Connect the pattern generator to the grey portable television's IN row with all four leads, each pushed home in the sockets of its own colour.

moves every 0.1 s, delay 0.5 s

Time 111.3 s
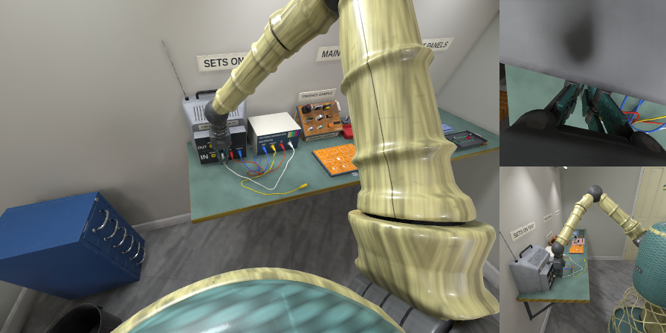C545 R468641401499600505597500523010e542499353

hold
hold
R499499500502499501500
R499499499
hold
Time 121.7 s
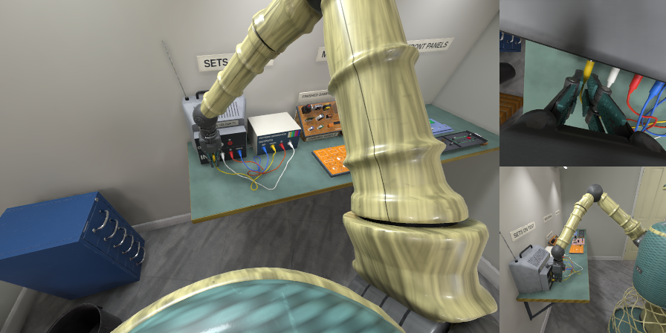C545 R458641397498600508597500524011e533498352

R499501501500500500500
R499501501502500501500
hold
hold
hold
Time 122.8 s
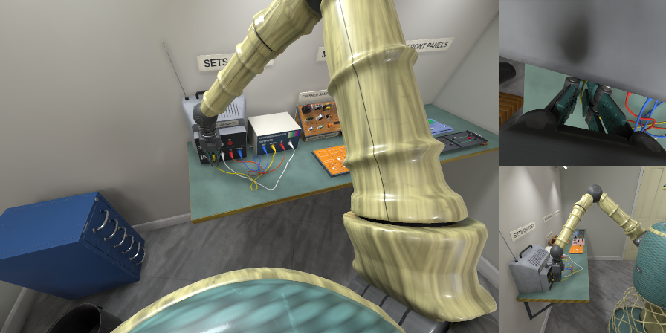C545 R458641398498600507597500524011e534499352

hold
R499500499500500500511
hold
hold
hold
R500495498
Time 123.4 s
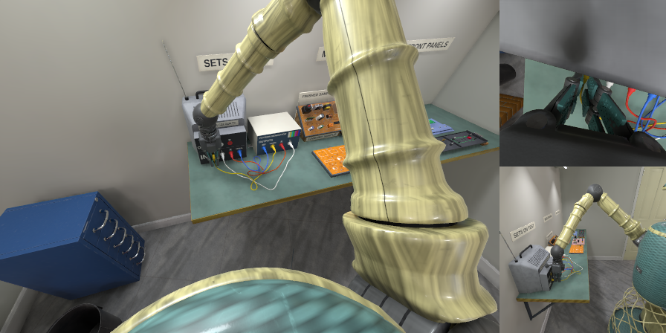C545 R458641398498600508597500524011e533498351

R501487495
R502477491501500500518
R503469487502500501500e513479483
R503466483504500501500
R505469480507500502500
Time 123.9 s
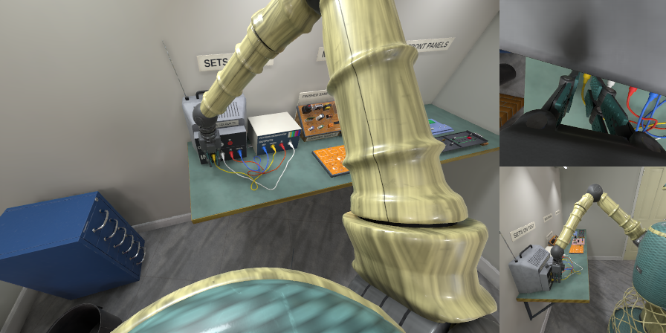C545 R458641397498600508597500524022e533498351

R505471478510499502500
R505473476511500502500
R505477478510500502500e489468456
R505484483507500502500e492478466
R503491491504500501500
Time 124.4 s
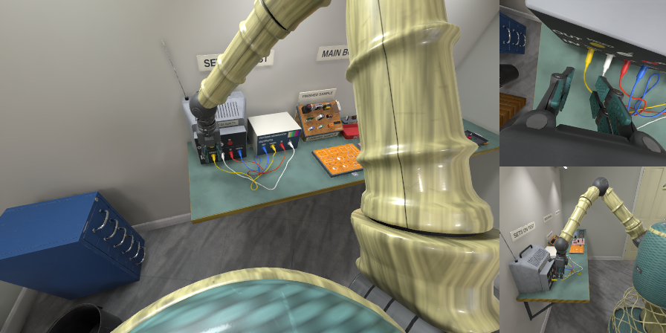C545 R459627391496599513597500524040e537488343

R501497497
hold
R500500500
hold
hold
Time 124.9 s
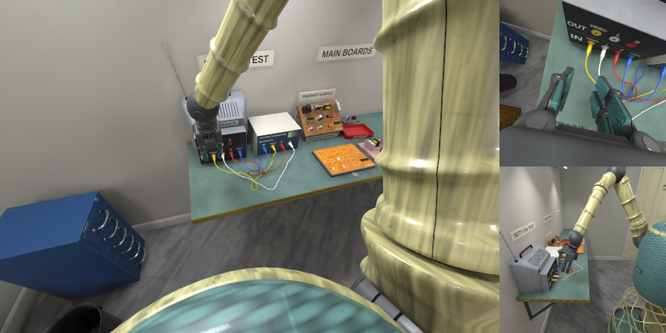C545 R462615380492595530597500524040e532470320

hold
hold
hold
hold
hold
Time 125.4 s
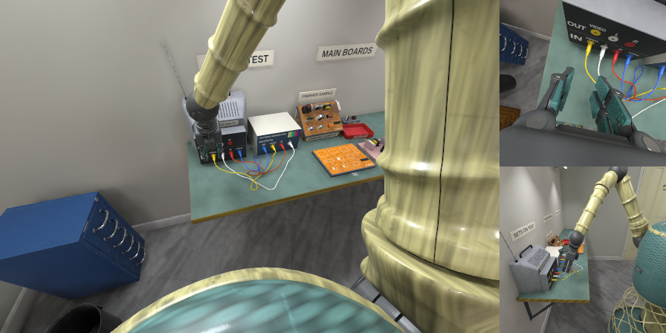C545 R462615380493595530597500524040e531469317

hold
hold
hold
hold
hold
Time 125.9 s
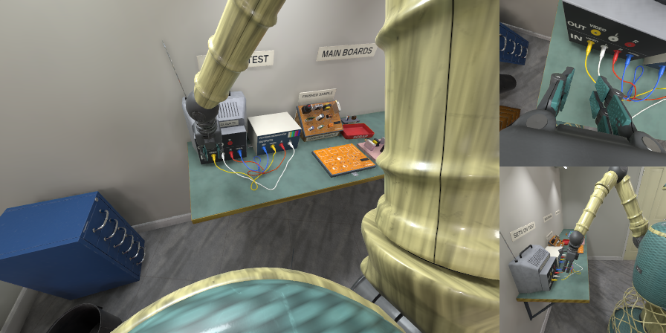C545 R462615380493595530597500524040e531469317

hold
hold
hold
hold
hold
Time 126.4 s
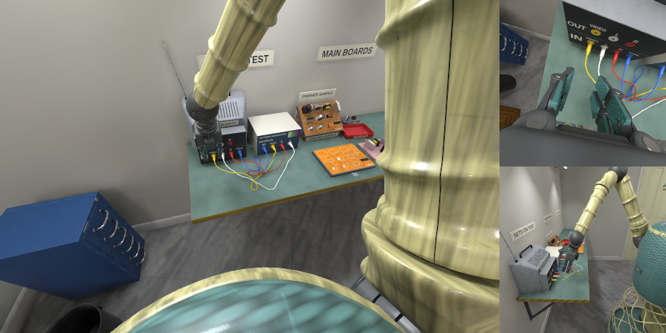C545 R462615380493595530597500524040e531469317

done
